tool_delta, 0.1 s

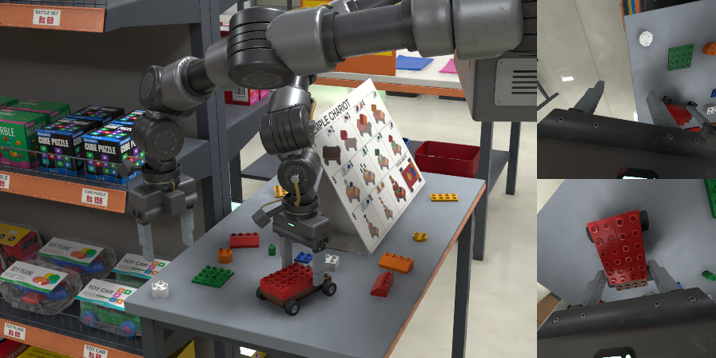R 36 738 1335, 0 100 0, -67 0 74, 74. L -204 639 1265, 0 100 0, 74 0 67, 74. Base. Camera 788, -1 38 93, 100 4 0

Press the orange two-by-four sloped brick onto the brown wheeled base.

R500500494 L500500500500500500500 B500500500
